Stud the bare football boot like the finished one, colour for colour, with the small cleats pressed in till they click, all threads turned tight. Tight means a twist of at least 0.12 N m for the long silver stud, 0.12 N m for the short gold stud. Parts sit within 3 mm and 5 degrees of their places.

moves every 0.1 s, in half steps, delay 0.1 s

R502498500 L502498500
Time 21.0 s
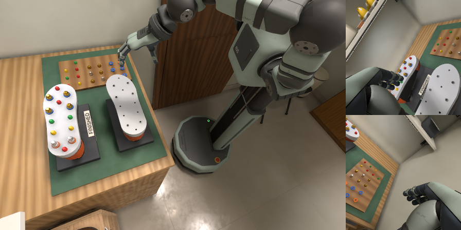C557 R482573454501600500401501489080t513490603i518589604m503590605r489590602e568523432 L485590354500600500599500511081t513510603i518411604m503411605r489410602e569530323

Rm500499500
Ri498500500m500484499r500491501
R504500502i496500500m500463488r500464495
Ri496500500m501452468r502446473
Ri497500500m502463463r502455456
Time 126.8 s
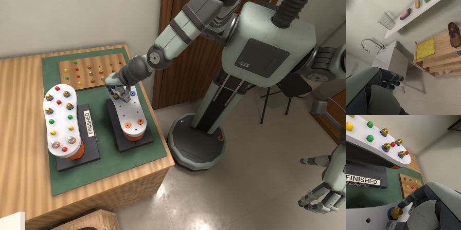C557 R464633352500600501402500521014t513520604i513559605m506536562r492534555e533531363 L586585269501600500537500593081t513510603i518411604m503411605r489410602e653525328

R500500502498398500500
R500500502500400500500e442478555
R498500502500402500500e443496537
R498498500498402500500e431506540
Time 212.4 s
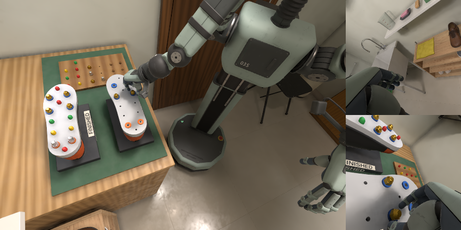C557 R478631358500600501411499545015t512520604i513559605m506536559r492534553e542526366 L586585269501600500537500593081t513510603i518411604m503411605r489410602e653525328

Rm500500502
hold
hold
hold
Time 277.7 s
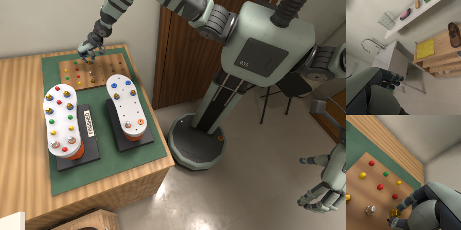C557 R419653414499600501401499487005t513526604i514550605m506537553r492535547e485548405 L586585269501600500537500593081t513510603i518411604m503411605r489410602e653525327

R560436429500462500500
R557430435500462500500
R551422444500464498500
R548416448500464498500
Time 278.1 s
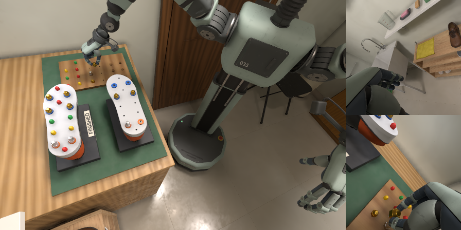C557 R432639398499600501408499460005t513526604i514550605m506537553r492536547e496534399 L586585269501600500537500593081t513510603i518411604m503411605r489410602e653525327

R546414448500462500500e556454475
R551424442500462500500e553462467
R558442431500464498500e552468472
R566468422500464498500e544480472
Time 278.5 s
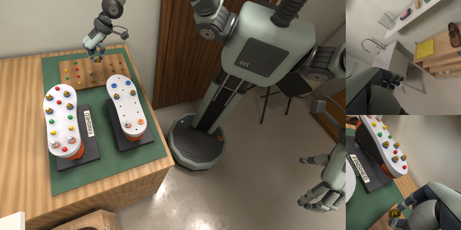C557 R442622385499600501423500436005t513526604i514550605m506537553r492536547e508525394 L586585269501600500537500593081t513510603i518411604m503411605r489410602e653525327

R568490420500462500500
R560506429500462500500
R546518446500464500500
R529526467500468500500
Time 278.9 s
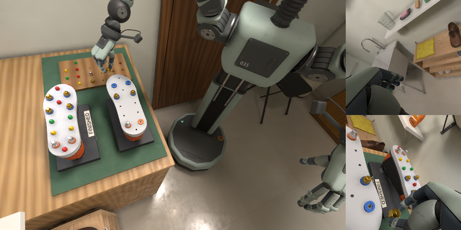C557 R456621368499600501445501417005t513526604i514550605m506537553r492536547e513524388 L586585269501600500537500593081t513510603i518411604m503411605r489410602e653525327

R513528487498472500500
R504524500498480498500
R502516502500488500500
R502508502500494500500
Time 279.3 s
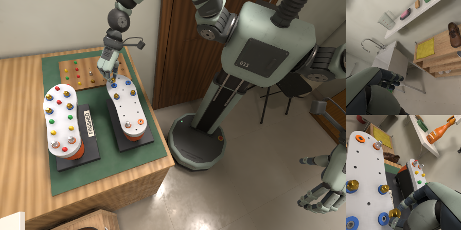C557 R458627365499600501461501408005t513526604i514550605m506537553r492536547e507527389 L585585269501600500537500593081t513510603i518411604m503411605r489410602e653525327

hold
Rt502508498r500501500
hold
hold
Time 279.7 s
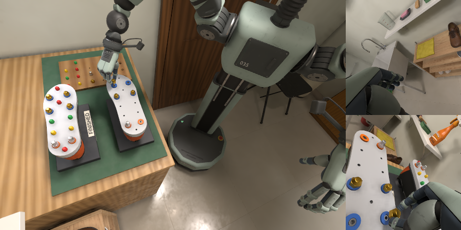C557 R458628365500600501463501407005t513526604i514550605m506537553r492536547e506528389 L586585269501600500537500593081t513510603i518411604m503411605r489410602e653525327

hold
hold
R502498502
hold
R502498502
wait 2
R502502504
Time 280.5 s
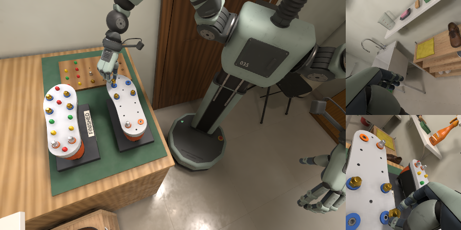C557 R458628365500600501463501407005t514526604i514550605m506537553r492537547e506528390 L586585269501600500537500593081t513510603i518411604m503411605r489410602e653525327

R502506504500502500500
R502508502
R502510502
R502510502
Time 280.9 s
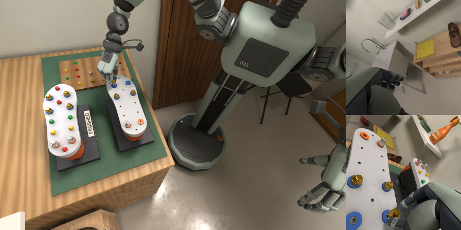C557 R458630366500600501462501408005t514526604i514550605m506537553r492537547e505529389 L586585269501600500537500593081t513510603i518411604m503411605r489410602e653525327

R502508502
R502504502
hold
hold
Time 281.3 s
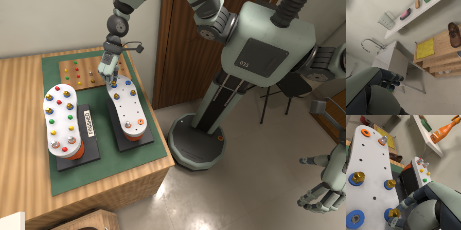C557 R458631366500600501462501408005t514526604i514550605m506537553r492537547e504530389 L586585269501600500537500593081t513510603i518411604m503411605r489410602e653525327

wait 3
R504500502t501510497i501489496
R506502501
R508502503t501511497i502488496
R508502503i502488496
hold
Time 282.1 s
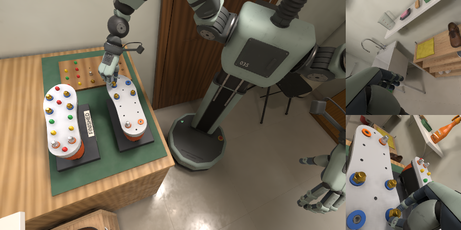C557 R458632366500600501462501408004t513527604i513551606m506537553r492537547e504530389 L585585269501600500537500593081t513510603i518411604m503411605r489410602e653525327

R508500503500508500500
R508500503500544500500
R508502501500584500500
R508502501500600500500e576490423
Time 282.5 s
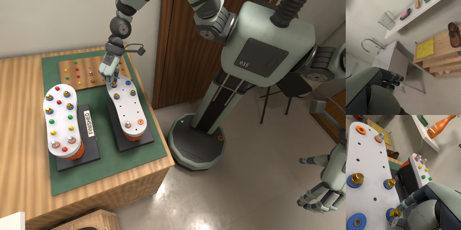C557 R458632366500600501441500419004t513527604i513551606m506537553r492537547e511528383 L585585269501600500537500593081t513510603i518411604m503411605r489410602e653525327

R508502501500602500500e574490444
R506502501500602500500e557492467
R506500501500602500500e547504460
R506500501500604500500
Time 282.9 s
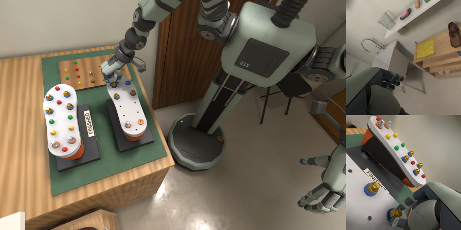C557 R458632366500600501402500482004t512528604i513551606m506537553r492537547e524526374 L586585269501600500537500593081t513510603i518411604m503411605r489410602e653525327

R506502500500606500500
R506500498500606500500
R504500500500606500500
R502502500500606500500
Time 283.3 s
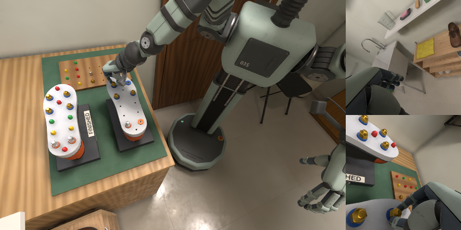C557 R459632366500600500424499565004t512528604i513551606m506537553r492537547e527533363 L586585269501600500537500593081t513510603i518411604m503411605r489410602e653525327

R502502500500606500500
R502500500500606500500
R502500500500608500500
R500500500498608500500
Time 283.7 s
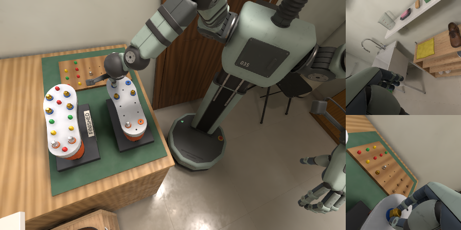C557 R459632366499600501484499599004t512527604i513551606m506537553r492537547e515541363 L586585269501600500537500593081t513510603i518411604m503411605r489410602e653525327

R500500500498606498500
R500500502498606498500
R500500502500606498500t502507498i502489496
R500500502500606498500t501503499i501495499
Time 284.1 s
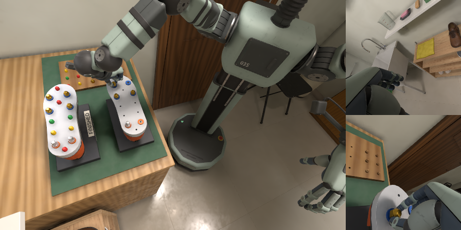C557 R459632365499600500560500580004t512527604i513551606m506537553r492537547e499548371 L586585269501600500537500593081t513510603i518411604m503411605r489410602e653525327

R500500504500602500500t500501500i500501500
R500500504500570500500t501500500
Rt501500500i500501500
R502498502500506500500t501499500i500501500
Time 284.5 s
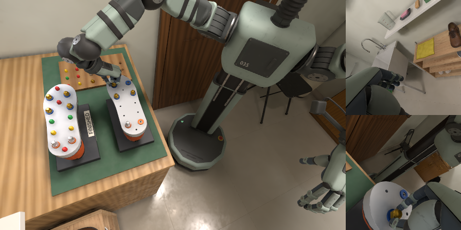C557 R458633366500600501595500532006t512526604i513553606m506537553r492537547e489552382 L585585269501600500537500593081t513510603i518411604m503411605r489410602e653525327

Rt501498500i500502500
R504498500t500494500i499507500m500500502r500499502
R504498502498500500500t500494500i499506499r500498505
Rt500497500i499504499m500499506r500498506
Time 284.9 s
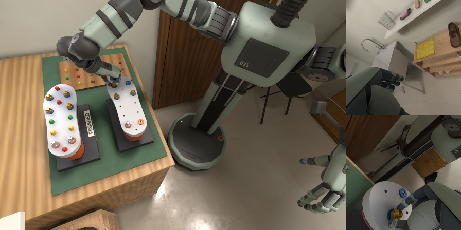C557 R458633366499600501595500531012t512522604i513557606m506537554r492536548e489552382 L586585269501600500537500593081t513510603i518411604m503411605r489410602e653525327

Rm500499506r500498505
R502498502500486500500m500500506r500499504
R504498500500446502500i500499500
R506498500500410502500
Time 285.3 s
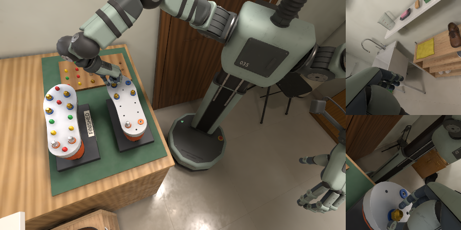C557 R458633366500600500592500540015t512520604i512559605m506536561r492534554e492551378 L585585269501600500537500593081t513510603i518411604m503411605r489410602e653525327

R506498500502396502500
R504498500502396502500
R504498502500396502500m500500501
R502498504500396500500e579464465
